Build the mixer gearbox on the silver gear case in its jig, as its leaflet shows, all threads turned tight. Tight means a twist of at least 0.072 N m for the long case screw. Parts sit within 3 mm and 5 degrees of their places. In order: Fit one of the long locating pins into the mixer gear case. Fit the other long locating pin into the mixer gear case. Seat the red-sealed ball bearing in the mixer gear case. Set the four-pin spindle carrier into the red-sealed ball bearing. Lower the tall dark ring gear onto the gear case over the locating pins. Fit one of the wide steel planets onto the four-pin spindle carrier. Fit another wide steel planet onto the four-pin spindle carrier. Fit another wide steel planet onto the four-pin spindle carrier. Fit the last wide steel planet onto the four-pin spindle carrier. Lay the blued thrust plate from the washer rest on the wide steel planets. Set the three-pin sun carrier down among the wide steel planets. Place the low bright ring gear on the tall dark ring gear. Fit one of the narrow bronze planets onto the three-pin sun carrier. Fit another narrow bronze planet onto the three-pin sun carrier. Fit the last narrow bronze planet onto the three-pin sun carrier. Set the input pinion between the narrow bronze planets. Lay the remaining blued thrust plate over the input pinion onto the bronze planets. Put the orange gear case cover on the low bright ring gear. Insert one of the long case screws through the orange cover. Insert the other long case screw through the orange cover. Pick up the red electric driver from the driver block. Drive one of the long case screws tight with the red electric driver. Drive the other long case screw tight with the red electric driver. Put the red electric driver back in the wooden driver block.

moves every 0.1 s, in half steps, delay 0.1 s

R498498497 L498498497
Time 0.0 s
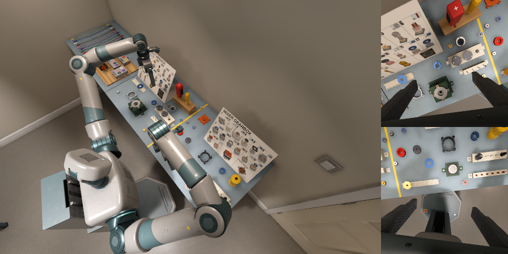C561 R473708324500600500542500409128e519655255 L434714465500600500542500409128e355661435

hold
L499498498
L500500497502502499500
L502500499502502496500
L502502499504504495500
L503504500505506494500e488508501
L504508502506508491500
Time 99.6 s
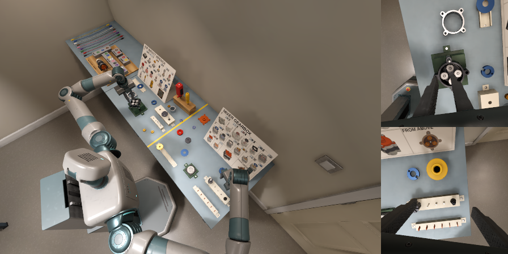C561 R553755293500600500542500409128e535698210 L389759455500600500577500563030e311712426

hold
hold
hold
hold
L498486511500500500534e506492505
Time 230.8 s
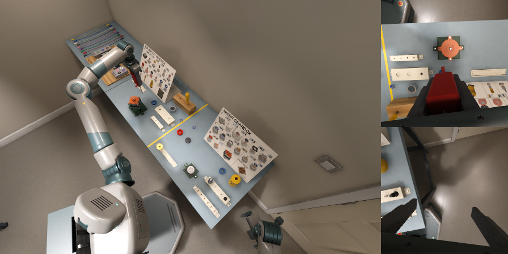C561 R574753243500600500534500406128e548697162 L413723465499600500428499569042e363664394

L638508507
L640510503500502497500
L640512503
L640518503
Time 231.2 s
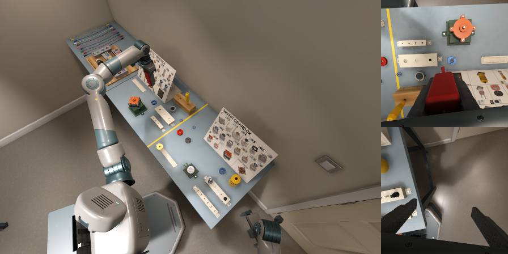C561 R574753243500600500534500406128e549697162 L435725467499600500428500570042e379664401

L640524506
L638530507502502499500
L637534505
L634538505
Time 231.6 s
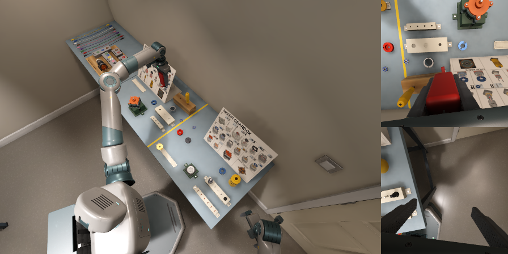C561 R574753243500600500534500406128e548697162 L458729468499600500429500570042e398663404

L626542503
L600546502
L570548501
L539540499
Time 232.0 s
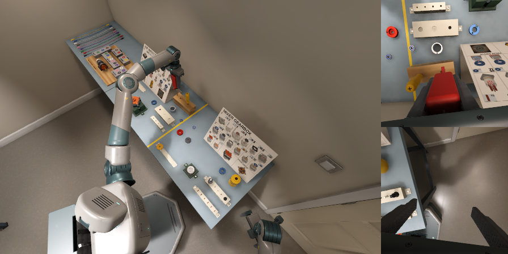C561 R574753243500600500534500406128e548697162 L477737469499600500429499571042e419665406

L516530498
L505530496
L499536496
L498552497
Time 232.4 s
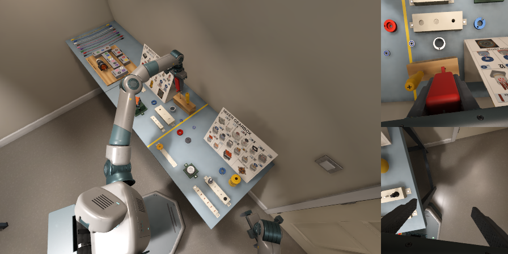C561 R574753243500600500534500406128e548696162 L481744470500600500429500571042e423669407

L498562497
L498566497
L498560497
L498544497
